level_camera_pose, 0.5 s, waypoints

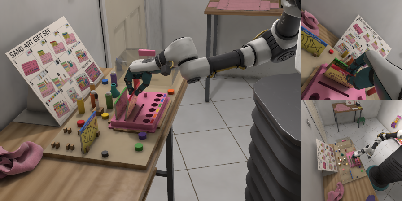R -83 572 1116, -32 94 14, -90 -35 28, 1, tips 15 38 124, 24 54 126, 7 55 125, -10 43 56, -22 42 51. Base. Camera 1541, -2 48 88, 100 5 0
R479643529468594514410465528001t500500500i500500500m500500500r500500500l500500500 B500500500

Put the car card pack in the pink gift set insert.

R477643529479597511407477529000t503511497i498493498m499494497r500499500
